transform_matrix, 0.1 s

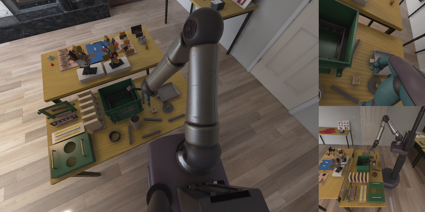R 453 146 233, -23 4 -97, 96 -15 -23, 76, tips 15 1 124, 24 92 125, 7 92 125, -10 40 66, -21 39 60. Base. Camera 6 145 982, 46 -7 -88, -14 -99 0
matrix: 0.154 0.961 -0.229 0.453 0.988 -0.149 0.036 0.146 0.001 -0.232 -0.973 0.233; gripper: 0.076; thumb: 0.015 0.001 0.124; index: 0.024 0.092 0.125; middle: 0.007 0.092 0.125; ring: -0.010 0.040 0.066; little: -0.021 0.039 0.060
base: 0.000 0.000 0.000

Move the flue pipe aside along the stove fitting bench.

matrix: 0.372 0.918 -0.137 0.413 0.928 -0.369 0.048 0.205 -0.007 -0.145 -0.989 0.247; index: 0.024 0.093 0.125; ring: -0.010 0.040 0.065
